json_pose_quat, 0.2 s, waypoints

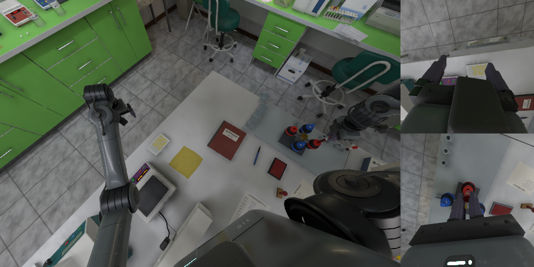R 78 -679 214, -17 -21 -96, -77 64 0, 14. L 663 146 228, 14 10 -98, 4 -99 -10, 94. Camera 208 -28 814, 31 -18 -93, -50 -86 0
{"right": {"position": [0.078, -0.679, 0.214], "rotation": [0.122, 0.421, -0.897, 0.058], "gripper": 0.014}, "left": {"position": [0.663, 0.146, 0.228], "rotation": [0.051, -0.996, -0.016, -0.070], "gripper": 0.094}}

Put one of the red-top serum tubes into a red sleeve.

{"right": {"position": [0.078, -0.679, 0.211], "gripper": 0.008}, "left": {"position": [0.662, 0.145, 0.228]}}
